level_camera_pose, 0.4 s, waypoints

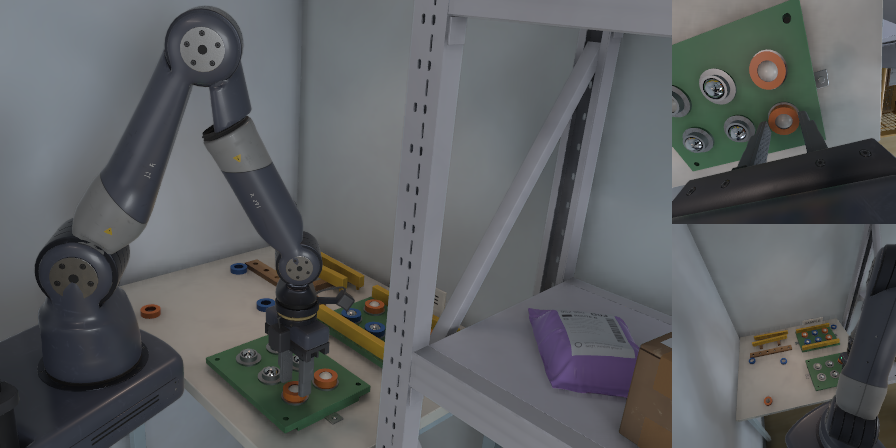R -37 629 904, 0 100 0, 65 0 -76, 40. Base. Camera 1481, 2 36 93, 100 -5 0
R491657476500600500565500424040 B500500500

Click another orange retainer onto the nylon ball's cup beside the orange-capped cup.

R491658476501600500565500424027
